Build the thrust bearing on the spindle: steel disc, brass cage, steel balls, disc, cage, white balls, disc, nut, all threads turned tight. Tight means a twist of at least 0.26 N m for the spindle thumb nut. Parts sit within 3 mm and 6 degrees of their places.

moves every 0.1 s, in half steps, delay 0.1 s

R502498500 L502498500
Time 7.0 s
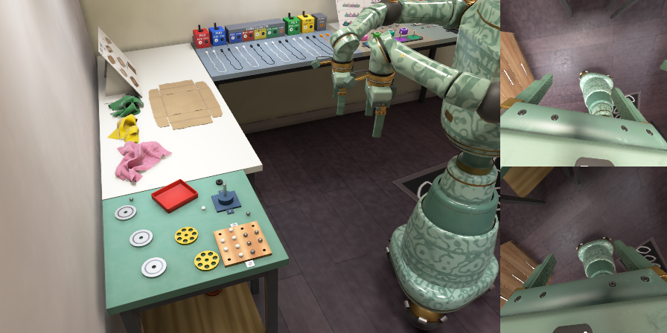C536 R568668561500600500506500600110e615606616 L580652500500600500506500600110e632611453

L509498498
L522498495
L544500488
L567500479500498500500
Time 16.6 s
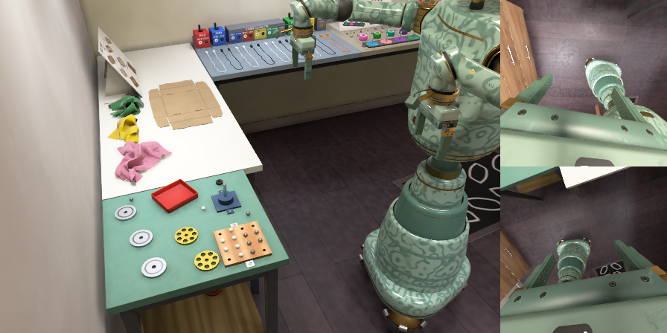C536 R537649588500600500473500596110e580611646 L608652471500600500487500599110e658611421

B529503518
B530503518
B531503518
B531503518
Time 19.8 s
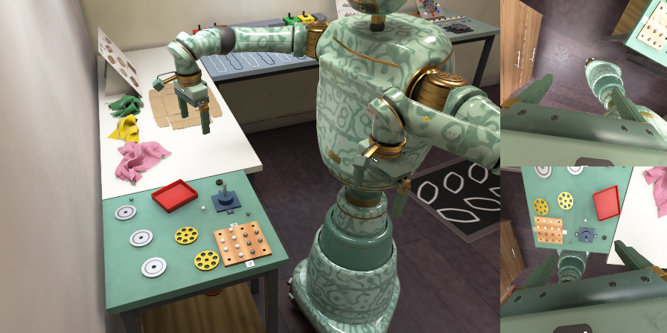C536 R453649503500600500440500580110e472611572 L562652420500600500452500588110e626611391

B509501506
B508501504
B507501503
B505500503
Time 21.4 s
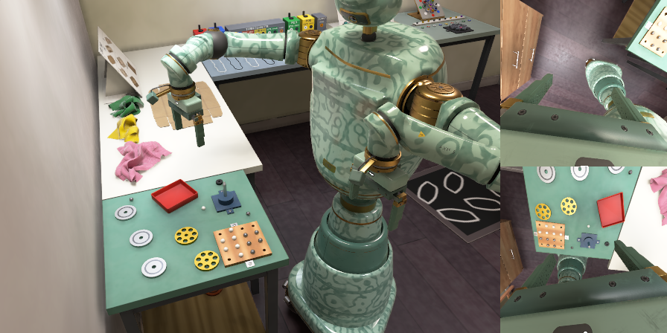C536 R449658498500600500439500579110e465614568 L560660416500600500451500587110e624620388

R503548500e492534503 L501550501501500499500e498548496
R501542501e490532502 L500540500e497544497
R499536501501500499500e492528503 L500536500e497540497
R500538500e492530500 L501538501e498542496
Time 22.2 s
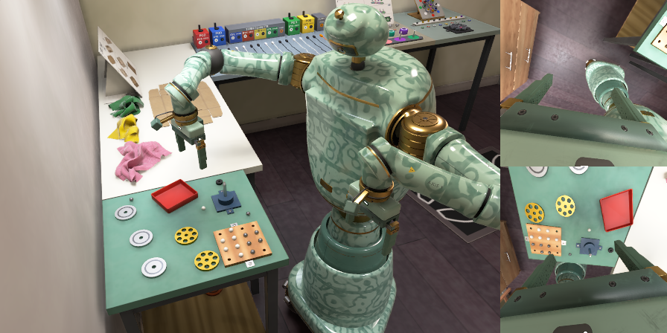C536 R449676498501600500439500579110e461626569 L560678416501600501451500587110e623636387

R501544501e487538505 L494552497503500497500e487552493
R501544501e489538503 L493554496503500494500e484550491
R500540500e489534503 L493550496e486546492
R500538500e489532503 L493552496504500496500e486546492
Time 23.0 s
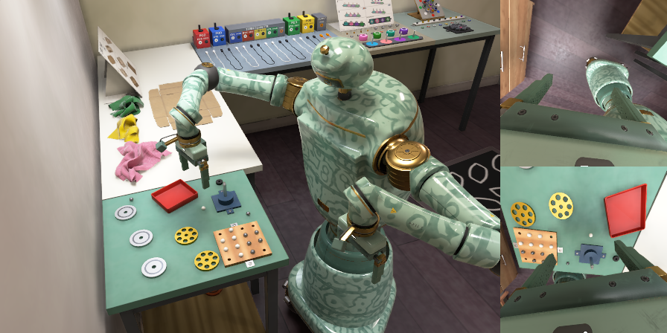C536 R449693498501600500439500579110e457640570 L557700414506600504451500587110e618657384

Re500498503
hold
L501502501501500499500
hold
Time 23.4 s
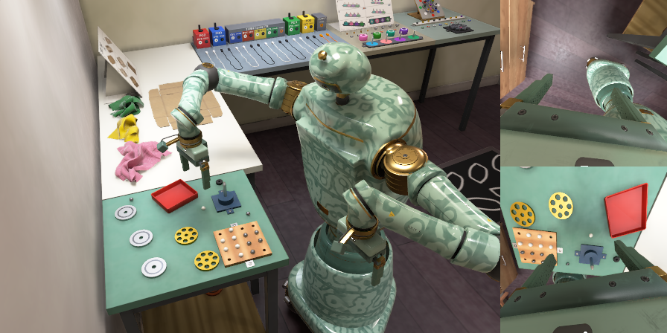C536 R449693498500600500439500579110e456641570 L557701414507600504451500587110e617660383

hold
R501500501 E491496
E468485
E435470
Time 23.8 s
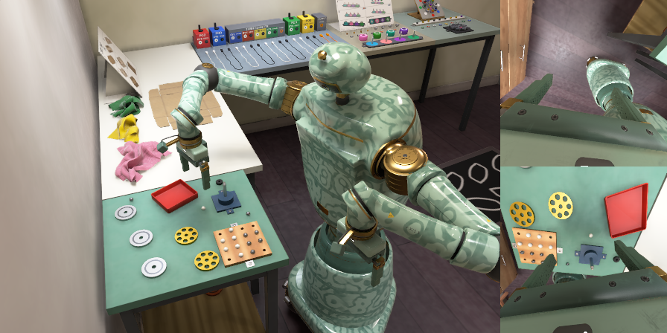C536 R449694498500600500439500579110e456641570 L557701414507600504451500587110e617660383

E406457
E393451
L500498500 E402455
E430468
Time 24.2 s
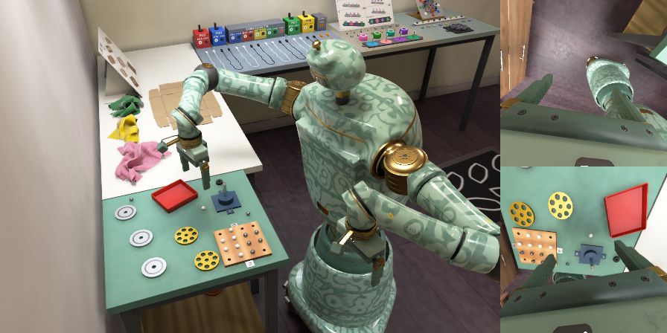C536 R449694498500600500439500579110e456641570 L557701414507600504451500587110e617660383

hold
hold
hold
hold
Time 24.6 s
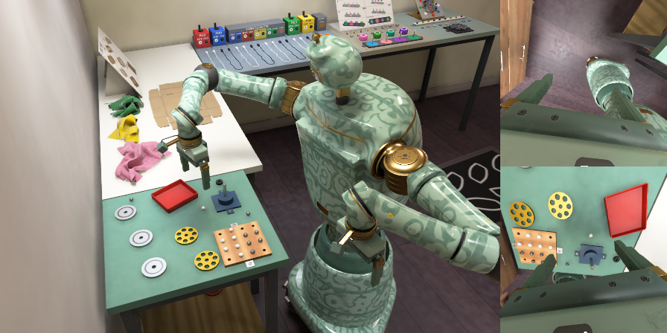C536 R449694498500600500439500579110e456641570 L557701414507600504451500587110e617660383

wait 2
R500486500
R494472497500502500500
R470472484497506504500
R443484469495510507500
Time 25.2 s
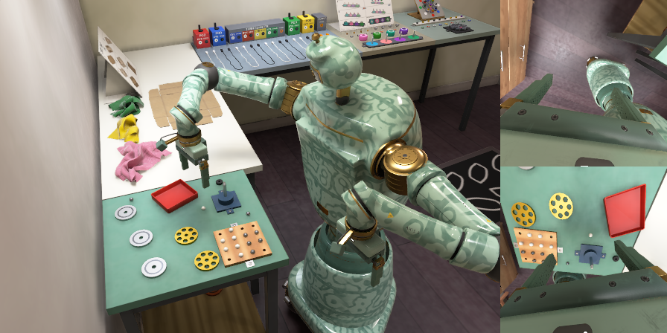C536 R449691498500600500439500579110e456640570 L557701414507600504451500587110e617660383

R421494457492514509500
R410498451492518513475
R406506448491520515500
R408516450491522517500
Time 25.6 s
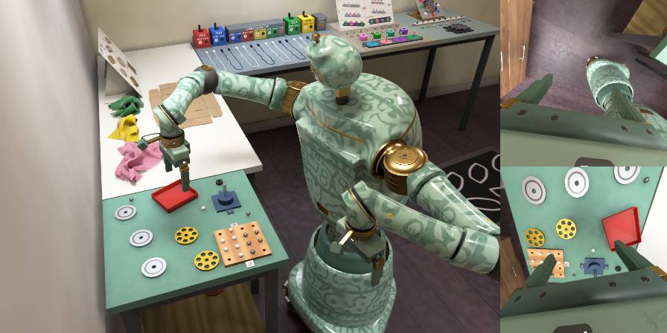C536 R434689489494600496447500585098e456640562 L557701414508600504451500587110e617660383

R417540456491522517500
R426560462492522519500
R439578468492522519500
R450586474493520517500
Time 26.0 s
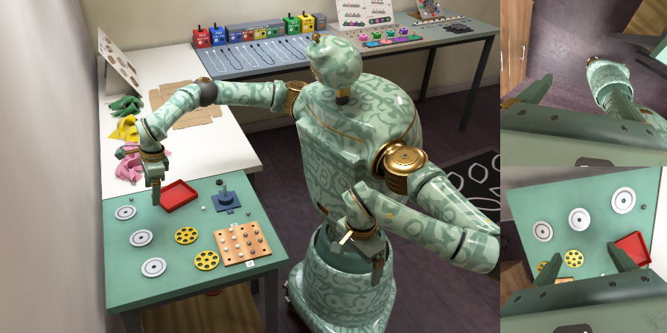C536 R416697480483598493461500592085e455647551 L557701414507600504451500587110e617660383

R455588477495516515500
R459584480495514513500
R466572484
R476556487
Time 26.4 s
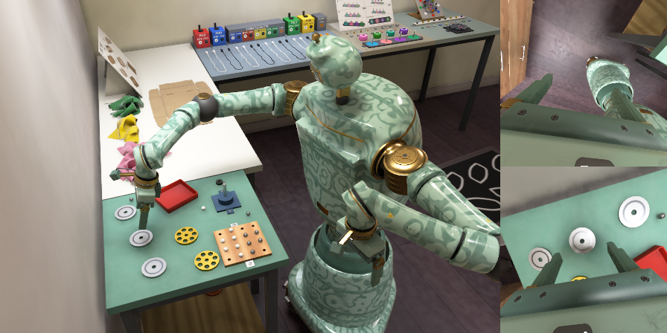C536 R406717475472596492473500596085e456659542 L557701414507600504451500587110e617660383

R483536491
R491522494500500502500
R496510497
hold
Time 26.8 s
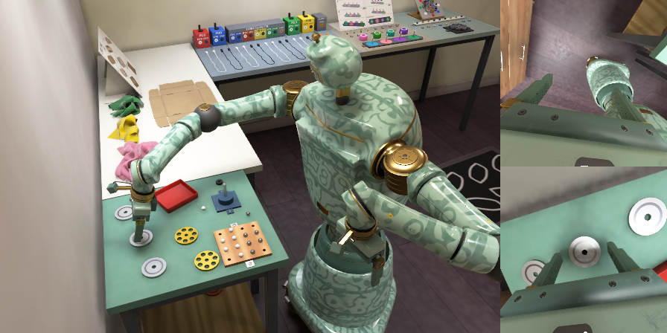C536 R403723473471595492474500596085e457663539 L557701414507600504451500587110e617660383

hold
hold
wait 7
R502508500
R504520501
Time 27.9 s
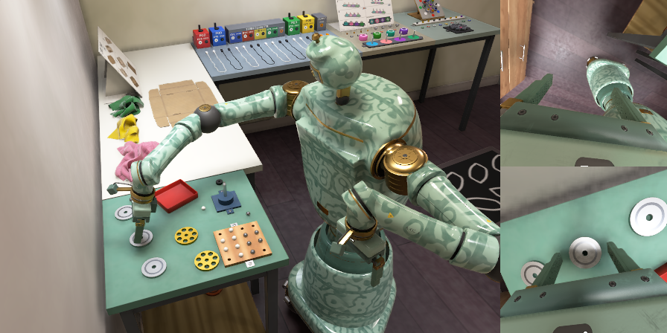C536 R403724473471595492474500596085e457663539 L557701414507600504451500587110e617660383

R504530501500502502500
R504534501
R502526500
R502514498
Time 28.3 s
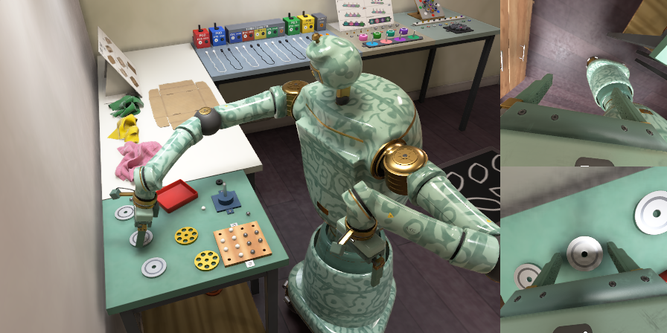C536 R403730473470595492474500597085e457666539 L557701414507600504451500587110e617660383

R502504500
hold
hold
R500498500500500500480
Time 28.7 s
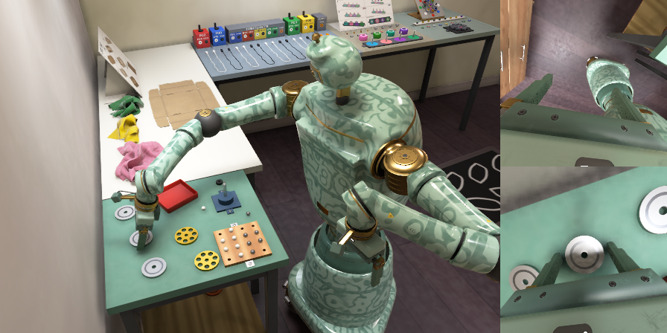C536 R403731473470595492474500597085e458667538 L557701414507600504451500587110e617660383

hold
hold
hold
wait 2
R504484503500498500490
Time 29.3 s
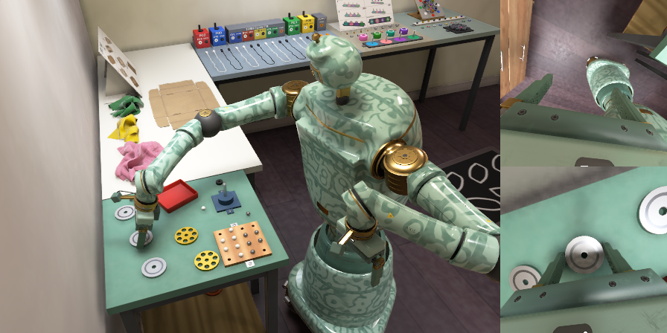C536 R403731473470595492474500597071e458667538 L557701414507600504451500587110e617660383

R507466503500494500500e493476515
R517444509500486500500e489462535
R528428515500474500500
R533426520500466500500
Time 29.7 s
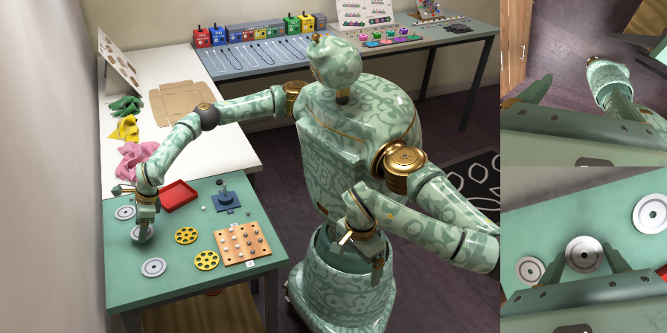C536 R406722474470595489465500594071e455661545 L556701414507600505451500587110e617660383

R535432521500464498500
R539440521500462498500
R542448524500462500500
R548458527500462500500
